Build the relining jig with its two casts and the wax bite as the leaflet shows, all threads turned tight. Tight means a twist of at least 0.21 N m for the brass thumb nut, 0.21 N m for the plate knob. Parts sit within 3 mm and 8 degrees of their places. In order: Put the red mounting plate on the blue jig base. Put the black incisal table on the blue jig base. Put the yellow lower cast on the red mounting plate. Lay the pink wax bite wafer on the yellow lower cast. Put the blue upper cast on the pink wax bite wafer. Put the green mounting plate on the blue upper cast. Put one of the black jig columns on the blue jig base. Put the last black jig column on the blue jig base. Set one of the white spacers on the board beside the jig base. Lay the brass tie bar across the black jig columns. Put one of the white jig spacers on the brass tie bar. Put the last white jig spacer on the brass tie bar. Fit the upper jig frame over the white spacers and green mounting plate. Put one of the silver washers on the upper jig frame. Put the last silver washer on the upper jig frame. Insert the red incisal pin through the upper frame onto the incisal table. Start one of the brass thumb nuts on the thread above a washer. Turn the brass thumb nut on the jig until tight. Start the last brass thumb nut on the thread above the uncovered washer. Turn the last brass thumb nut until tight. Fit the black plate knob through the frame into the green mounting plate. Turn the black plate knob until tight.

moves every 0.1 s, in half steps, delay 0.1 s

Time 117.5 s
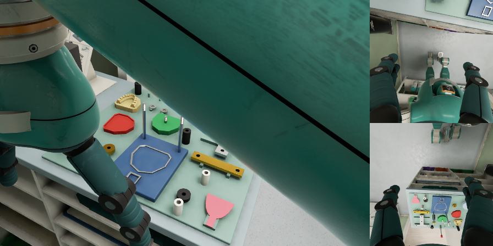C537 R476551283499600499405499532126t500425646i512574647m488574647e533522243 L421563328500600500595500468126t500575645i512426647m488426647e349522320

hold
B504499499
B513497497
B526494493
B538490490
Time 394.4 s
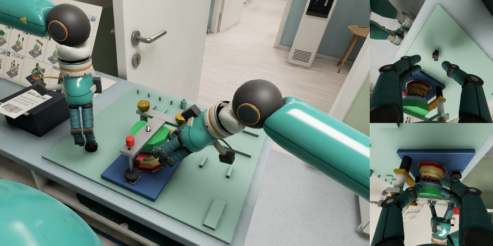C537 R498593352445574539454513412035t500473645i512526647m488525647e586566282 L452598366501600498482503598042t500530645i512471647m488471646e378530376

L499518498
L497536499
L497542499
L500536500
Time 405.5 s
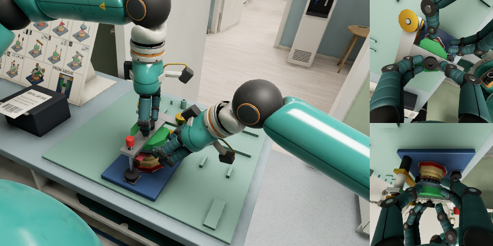C537 R498592352445574539454513412035t500474645i512526647m488525647e586566282 L487584360499600504508504400032t500525645i512476646m488476646e418536382

L503498501499392498500
L500500500500392500500
L501500502500392500500e496474484
L501500502500390500500
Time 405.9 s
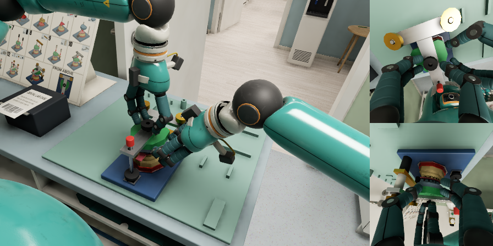C537 R498593352445574539454513412035t500474646i512526647m488525647e586566282 L487584360497600502577503436032t500525645i512476646m488476646e417531380

L500500500500390500500
L498500501500390500500e493472483
L499500503500390500500
L501498502500392500500
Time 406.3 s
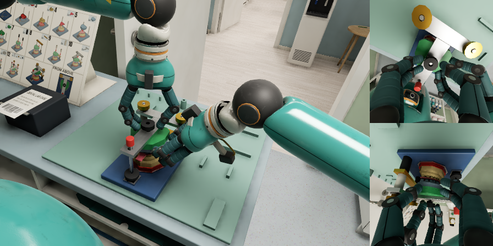C537 R498592352445574539454513412035t500474646i512526647m488525647e586566282 L487583360497600500599503512032t500525645i512476646m488476646e416526376

L500500500500392500500
L498500501500392500500e493492494
L498500501500390500500e493502503
L498500501500390500500e494500502
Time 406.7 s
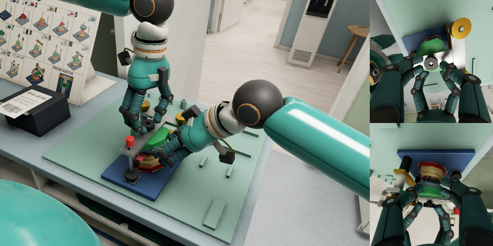C537 R498593352445574539454513412035t500474646i512526647m488525647e586566282 L487583360499600498560503580032t500525645i512476646m488476646e415522373

L500500500500392500500e494502502
L500500500500392500500e494502502
L498500501500390500500e493502503
L498498501500390500500
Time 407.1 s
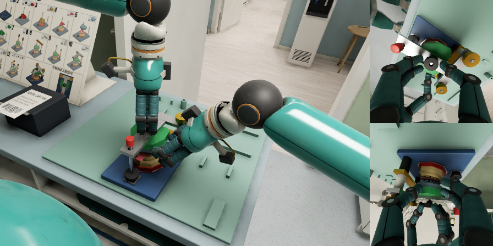C537 R498593352445574539454513412035t500474646i512526647m488525647e586566282 L487583360501600498484502599032t500525645i512476646m488476646e413522374

L499502498498392501500
L499500498500402500500
L499500498500418500500
L500500500500452500500
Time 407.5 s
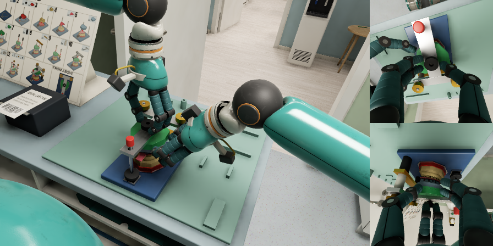C537 R498593352445574539454513412035t500474646i512526647m488525647e586566282 L487583360503600499421503561032t500525645i512476646m488476646e412519372

L500500500500482500500
hold
hold
Lt500496500i500503500m500503500
L500500500498500501500i500504500m500504500
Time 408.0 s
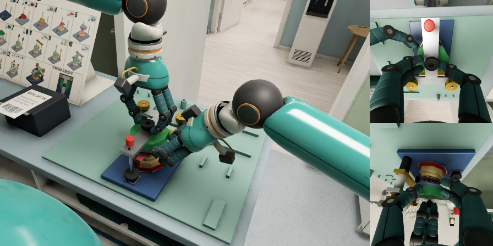C537 R498593352445574539454513412035t500474646i512526647m488525647e586566282 L487583360503600499413503549032t500525645i512476646m488476646e412517370

Lt500496500
L500500500500504500500t500498500i500504500m500504500
L500500500500512500500t500501500i500504500m500504500
L500500500499524498500i500504500m500504500
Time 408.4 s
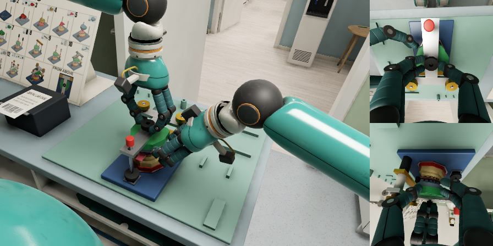C537 R498593352445574539454513412035t500474646i512526647m488525647e586566282 L487583360503600498413503549025t500522645i512480646m488480646e412517370

L501500502499558498500t500499500i500499500m500499500
L501500502500592500500t500486495i500508497m500508497
L502500499500606500500t500476490i500516494m500516494e509526518
L502500499500608500500t500476490i500518493m500518493
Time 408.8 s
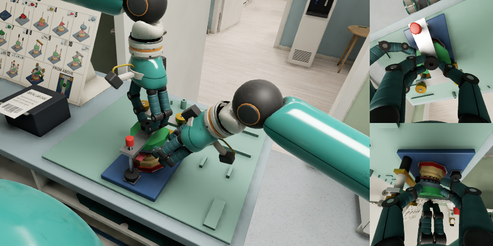C537 R498593352445574539454513412035t500474646i512526647m488525647e586566282 L487583360502600497440504580022t500521645i512482646m488482646e412521374

L502500499502610499500t500477490i500518493m500518493
L502500499501610497500t500476489i500519492
L504500498499610498500m500519492e512524514
L504500498500610500500t500475488i500520492
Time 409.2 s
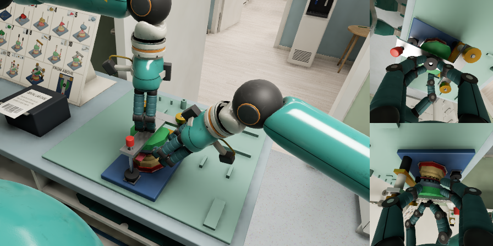C537 R498593352445574539454513412035t500474646i512526647m488525647e586566282 L487584360500600497516503599019t500519645i512483646m488484646e414527377

Rt500499500 L503500497500610500500t500474487i500521491m500521491
Rt500499499 L501500497499610498500t500471485i500524490m500523490
L502500499499610498500t500469484i500525489m500524489e508520510
L502500499501610497500
